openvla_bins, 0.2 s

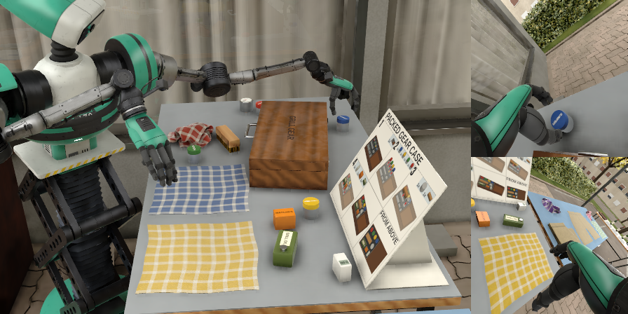R -184 30 1384, 3 89 46, 64 34 -69, 96, tips 15 -12 123, 21 106 124, 4 106 125, -13 107 122, -28 104 102. L 383 -168 2041, 12 87 48, -96 23 -17, 60, tips 15 -9 124, 24 -84 126, 6 -84 125, -10 -40 66, -22 -39 60. Base. Camera 1702, -3 -89 -46

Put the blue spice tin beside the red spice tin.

128 128 128 128 128 128 255 128 128 128 128 128 128 128 128 128 128 128 128 128 128 128 128 130 129 128 128 128 159 128 128 128 128 128 128 128 128 128 128 128 128 128 128 128 128 128 128
